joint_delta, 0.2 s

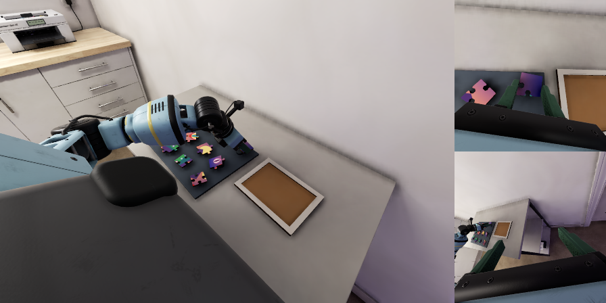R joints 42 65 43 131 106 -100 -148, 360 -377 356, 62 46 -63, 31 -89 -34, 110. L joints 58 63 -38 110 -123 62 21, 555 356 50, 56 -16 -81, -28 -96 0, 46. Torso joints 415. Base. Head 44 45. Camera 168 57 504, 51 49 -71, 70 -72 0

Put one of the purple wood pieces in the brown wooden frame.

R499499500500499500499500 L516425482544331635746491 B500500500
